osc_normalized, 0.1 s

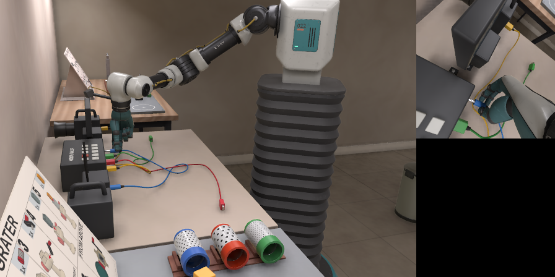R 358 -601 54, 45 17 -88, -80 -35 -48, 7, tips 15 35 125, 24 57 126, 6 57 125, -10 43 56, -22 42 51. Base. Camera 1476 -49 503, -93 -19 -32, -22 98 4

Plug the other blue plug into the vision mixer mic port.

[0.004, -0.008, 0.000, 0.000, 0.000, 0.000, 1.00, 0.000, 0.000, 0.000, 0.000, 0.000, 0.000, 0.000, 0.000, 0.000, 0.000, 0.000, 0.000, 0.000, 0.000, 0.000, 0.000, 0.000, 0.000]
